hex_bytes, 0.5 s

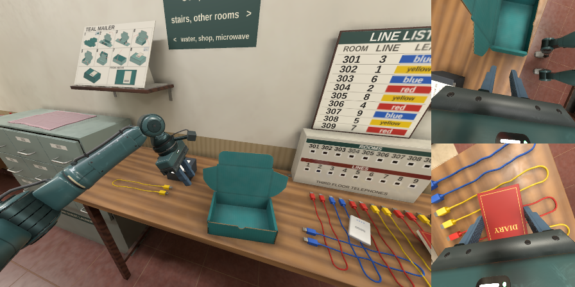R 684 470 252, 34 92 -18, -48 0 -88, 84. L -89 337 408, 42 91 4, -17 12 -98, 30. Base. Head 0 27. Camera 1335, 0 45 89, 100 0 0

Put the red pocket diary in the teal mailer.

4EE93643C9147BE4D545E800800800800800800BA9800800800800800
